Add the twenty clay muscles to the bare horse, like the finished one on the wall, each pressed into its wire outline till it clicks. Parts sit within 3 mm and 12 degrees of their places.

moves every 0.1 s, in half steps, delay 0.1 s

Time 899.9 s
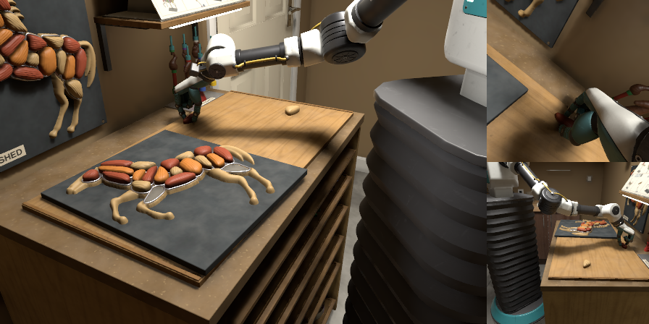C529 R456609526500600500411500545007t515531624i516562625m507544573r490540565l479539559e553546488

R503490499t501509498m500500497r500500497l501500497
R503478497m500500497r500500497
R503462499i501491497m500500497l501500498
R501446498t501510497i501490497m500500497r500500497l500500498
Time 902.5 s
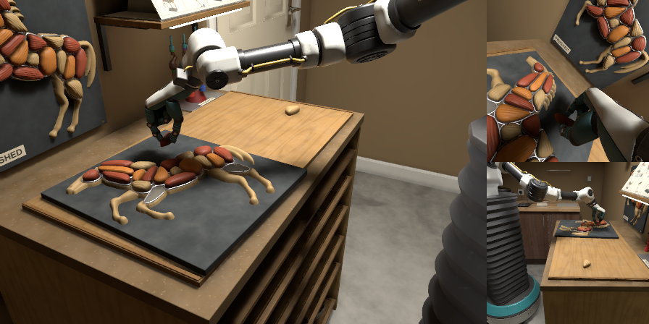C529 R452594455500600500403500525006t515531624i516561625m507545563r490543556l478542551e557537448

B487545533
B490537527
B492527520
B495517512
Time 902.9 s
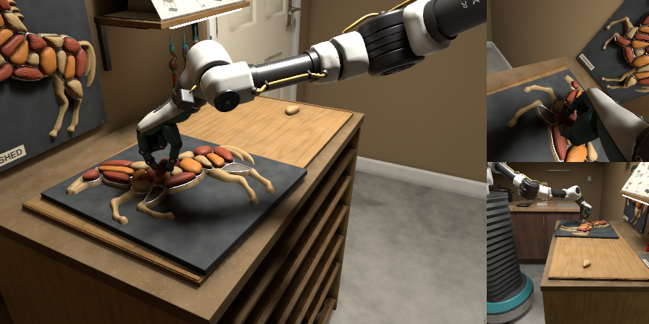C529 R455594424500600500401500515006t515531624i516561625m507545563r490543556l478542551e560537427

hold
hold
hold
hold
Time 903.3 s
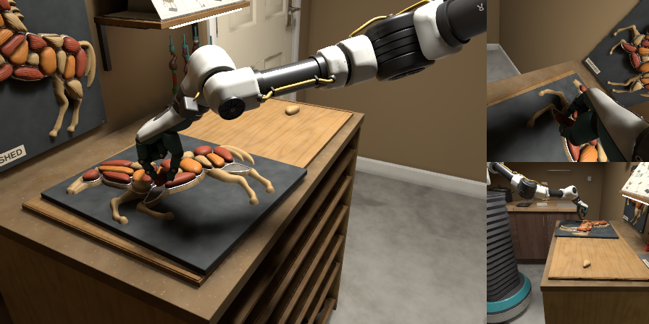C529 R456594418500600500401500513006t515531624i516561625m507545563r490543556l478542551e561537422

hold
hold
hold
hold
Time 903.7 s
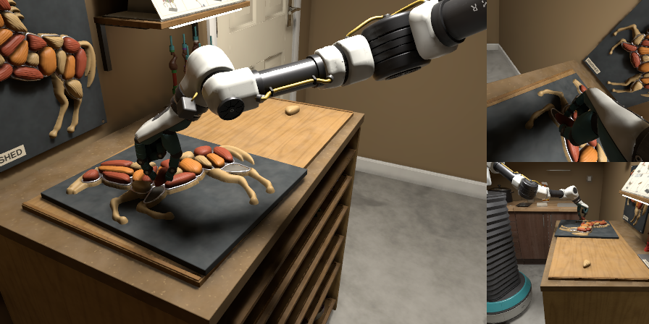C529 R456594417500600500401500513006t515531624i516561625m507545563r490543556l478542551e561537423

hold
hold
hold
R501496498
